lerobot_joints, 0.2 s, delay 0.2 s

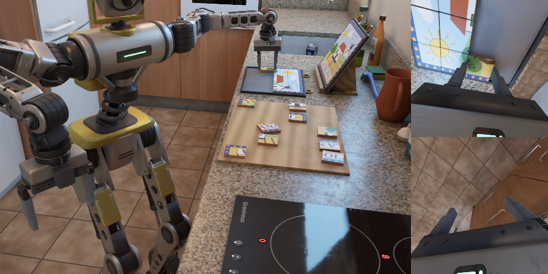R joints -32 118 22 101 111 -73 21, 410 -396 72, 0 0 -100, 0 100 0, 110. L joints 97 130 -91 74 -94 89 -109, 34 722 25, 5 4 -100, -80 -59 -7, 55. Torso joints 398. Base. Camera 1072 -652 584, -63 62 -47, 69 72 1
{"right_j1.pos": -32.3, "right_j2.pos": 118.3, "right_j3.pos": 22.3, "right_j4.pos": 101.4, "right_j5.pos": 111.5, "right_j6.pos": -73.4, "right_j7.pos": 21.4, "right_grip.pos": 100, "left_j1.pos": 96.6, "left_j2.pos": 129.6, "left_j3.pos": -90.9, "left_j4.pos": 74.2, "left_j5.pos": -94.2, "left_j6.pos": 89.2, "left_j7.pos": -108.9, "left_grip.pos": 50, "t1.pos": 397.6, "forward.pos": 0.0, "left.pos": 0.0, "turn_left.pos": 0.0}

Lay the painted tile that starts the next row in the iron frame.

{"right_j1.pos": -32.3, "right_j2.pos": 118.3, "right_j3.pos": 22.3, "right_j4.pos": 101.4, "right_j5.pos": 111.5, "right_j6.pos": -73.4, "right_j7.pos": 21.4, "right_grip.pos": 100, "left_j1.pos": 96.6, "left_j2.pos": 129.6, "left_j3.pos": -90.9, "left_j4.pos": 74.1, "left_j5.pos": -94.1, "left_j6.pos": 89.1, "left_j7.pos": -109.2, "left_grip.pos": 61, "t1.pos": 397.6, "forward.pos": 0.0, "left.pos": 0.0, "turn_left.pos": 0.0}
